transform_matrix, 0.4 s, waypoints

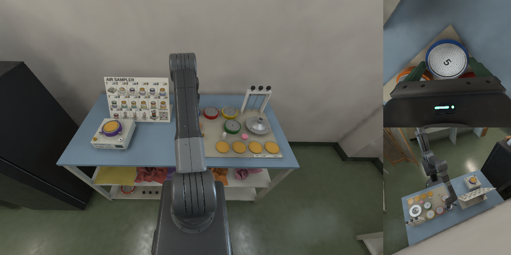R 733 9 807, 0 0 -100, 83 -55 0, 110. Base. Head 1 49. Camera -89 2 1571, 65 1 -76, 2 -100 0
matrix: 0.554 0.832 0.002 0.733 0.832 -0.554 0.002 0.009 0.003 0.001 -1.000 0.807; gripper: 0.110
base: 0.000 0.000 0.000
head: 0.018 0.859

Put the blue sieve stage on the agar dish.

matrix: 0.554 0.832 0.003 0.733 0.832 -0.554 0.002 0.010 0.004 0.001 -1.000 0.809; gripper: 0.088
head: 0.016 0.859
